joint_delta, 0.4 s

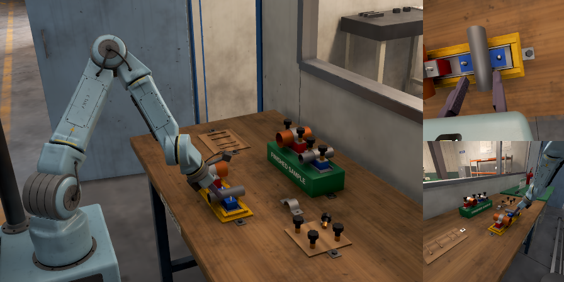R joints -49 43 -62 138 109 45 59, 505 9 68, 55 0 -84, 3 -100 2, 45. Torso joints 530. Base. Camera 102 -1126 774, 30 86 -41, 93 -35 -6

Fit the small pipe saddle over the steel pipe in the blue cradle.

R643461561322138534566500 B500500500
